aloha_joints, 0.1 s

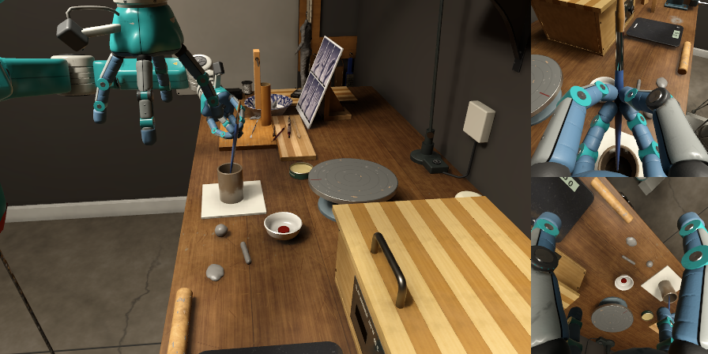R joints 121 15 -76 63 117 -97 -15, 412 79 1161, 0 0 -100, 0 100 0, 126, tips 0 -73 123, 72 0 123, 0 72 123, -72 0 123. L joints 25 74 -21 79 -36 66 -126, 498 403 997, 36 -86 -36, -55 -51 67, 8, tips 0 9 123, 12 0 123, 0 -12 123, -9 0 123. Torso joints 439. Camera 512 -424 1339, 5 87 -49, 100 -7 -2
[0.433, 1.293, -0.371, 1.385, -0.635, 1.158, -2.193, 0.06, 0.000, 0.009, 0.123, 0.012, 0.000, 0.123, 0.000, -0.012, 0.123, -0.009, 0.000, 0.123, 2.108, 0.269, -1.322, 1.095, 2.042, -1.696, -0.267, 1.00, 0.000, -0.073, 0.123, 0.072, 0.000, 0.123, 0.000, 0.072, 0.123, -0.072, 0.000, 0.123, 0.439]

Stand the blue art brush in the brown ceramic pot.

[0.416, 1.258, -0.383, 1.344, -0.653, 1.173, -2.240, 0.00, 0.000, 0.002, 0.120, -0.001, -0.004, 0.116, -0.001, 0.000, 0.116, 0.000, -0.003, 0.119, 2.108, 0.269, -1.322, 1.095, 2.042, -1.696, -0.268, 1.00, 0.000, -0.073, 0.123, 0.072, 0.000, 0.123, 0.000, 0.072, 0.123, -0.072, 0.000, 0.123, 0.439]
